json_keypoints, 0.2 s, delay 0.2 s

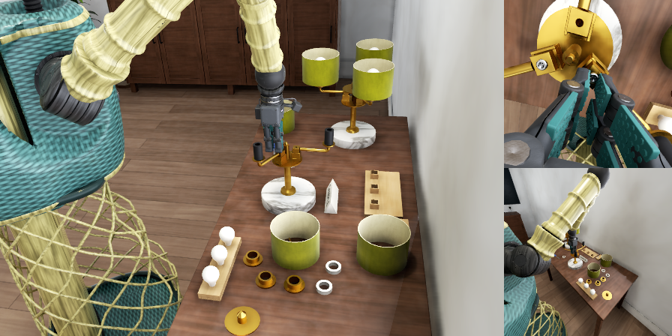R 585 -264 222, 0 0 -100, -66 -75 0, 9. Base. Camera 0 -1370 937, 35 77 -53, 89 -46 -7
{"arm": {"points": [585.6, -263.4, 341.5, 595.1, -252.7, 221.5, 575.9, -274.7, 221.5]}, "base": [0.0, 0.0, 0.000]}

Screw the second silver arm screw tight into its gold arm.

{"arm": {"points": [589.9, -259.7, 341.2, 597.5, -254.2, 221.1, 580.6, -264.9, 221.2]}}
